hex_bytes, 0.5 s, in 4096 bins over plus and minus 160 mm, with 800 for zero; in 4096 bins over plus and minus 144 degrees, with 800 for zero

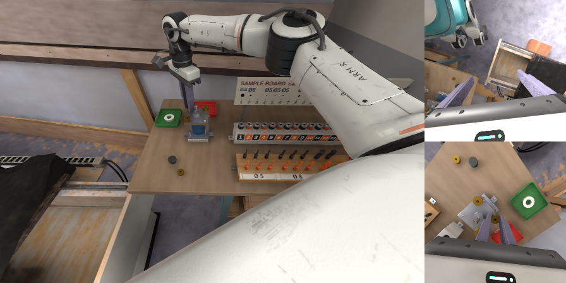R -95 355 484, 0 100 0, -63 0 78, 23. L -384 144 9, 0 100 0, -89 0 -45, 128. Base. Head -26 50. Camera 489, 0 77 64, 100 0 0

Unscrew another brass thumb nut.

8008008007FF7FF4D1FFF800800800800800800000800800800800800
